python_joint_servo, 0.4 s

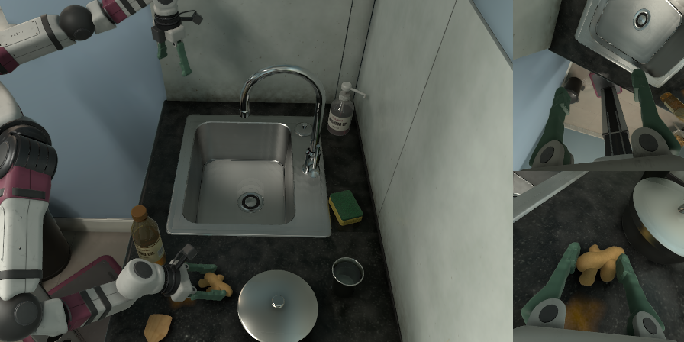R joints -50 54 111 -28 -21 -90, 263 -511 866, 73 -30 -61, -37 -93 1, 59. L joints 98 1 24 -159 115 -154, 540 -28 1131, 0 0 -100, 0 -100 0, 100. Torso joints 766. Camera -26 -957 1857, 46 48 -74, 73 -69 1
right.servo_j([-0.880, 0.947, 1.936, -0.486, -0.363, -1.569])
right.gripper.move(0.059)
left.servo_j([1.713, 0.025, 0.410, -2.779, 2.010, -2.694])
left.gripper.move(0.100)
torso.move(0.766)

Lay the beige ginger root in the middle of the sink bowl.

right.servo_j([-0.950, 1.055, 2.046, -0.646, -0.553, -1.436])
right.gripper.move(0.049)
left.servo_j([1.712, 0.025, 0.414, -2.779, 2.012, -2.694])
